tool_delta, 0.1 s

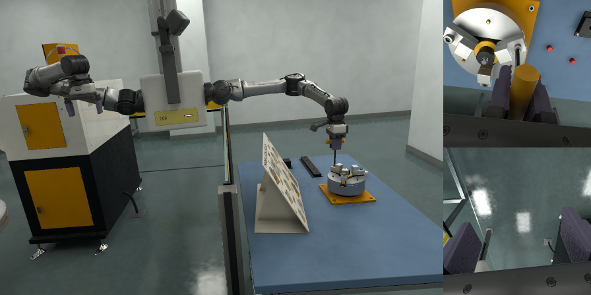R -538 165 1126, 0 100 0, -99 0 -11, 94. L 458 421 1225, 1 100 0, 2 0 100, 17. Base. Camera 628, -3 30 95, 100 9 0

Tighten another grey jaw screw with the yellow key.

L500500500500500440491 B500500500
